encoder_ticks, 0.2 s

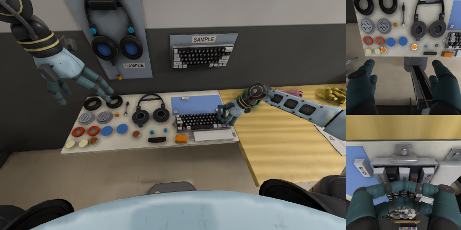R joints 66 73 -85 98 -73 63 16, 444 -285 30, 2 45 -89, -100 0 -2, 0, tips 19 -5 105, 19 6 105, -19 6 109, -19 -6 109. L joints 122 61 -95 114 -67 104 -35, 393 242 302, 0 0 -100, 0 -100 0, 112, tips 19 66 131, 19 -66 131, -19 -66 131, -19 66 131. Torso joints 718. Camera 120 -2 558, 57 -5 -82, -8 -100 0
2798,2878,1086,3162,1220,2764,2229,0,19,-5,105,19,6,105,-19,6,109,-19,-6,109,3434,2744,962,3341,1291,3234,1647,112,19,66,131,19,-66,131,-19,-66,131,-19,66,131,718

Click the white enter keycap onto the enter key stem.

2788,2873,1084,3148,1239,2759,2210,0,19,-5,108,19,3,107,-19,2,107,-19,-1,107,3434,2737,963,3334,1292,3236,1647,112,19,66,131,19,-66,131,-19,-66,131,-19,66,131,717
